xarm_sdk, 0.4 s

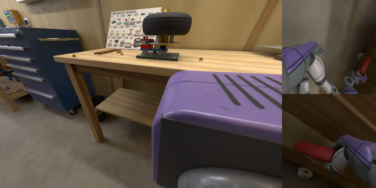R 166 -567 200, -1 -83 -56, -5 -56 83, 3, tips 15 33 123, 23 53 123, 6 48 121, -10 44 56. L 400 -128 248, -66 -75 0, -26 22 94, 96, tips 15 26 115, 22 -118 116, 4 -119 117, -12 -120 113. Base. Head -69 31. Camera 239 -84 909, 31 -79 -52, -93 -36 0
right.set_servo_cartesian([165.7, -567.0, 200.1, 124.0, -2.1, -1.9])
right.set_gripper_position(23)
right.move_thumb(15.0, 32.7, 122.6)
right.move_index(23.1, 52.6, 123.3)
right.move_middle(5.8, 48.0, 120.5)
right.move_ring(-10.0, 43.7, 56.0)
left.set_servo_cartesian([400.4, -127.6, 247.6, 90.2, -19.9, -41.4])
left.set_gripper_position(850)
left.move_thumb(14.9, 25.5, 115.1)
left.move_index(21.6, -118.4, 115.9)
left.move_middle(3.7, -119.3, 117.0)
left.move_ring(-12.3, -119.9, 113.5)
base.move(0.0, 0.0, 0.0)
head.move(-68.7, 31.5)

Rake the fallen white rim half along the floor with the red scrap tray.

right.set_servo_cartesian([167.0, -591.5, 203.2, 128.2, -1.9, -2.0])
right.set_gripper_position(0)
right.move_thumb(18.0, 64.7, 108.6)
right.move_index(22.0, 46.6, 121.2)
right.move_middle(4.8, 35.0, 112.5)
left.set_servo_cartesian([400.4, -127.5, 247.7, 90.2, -20.0, -41.4])
left.move_thumb(14.3, 26.6, 114.6)
left.move_index(21.5, -118.3, 115.5)
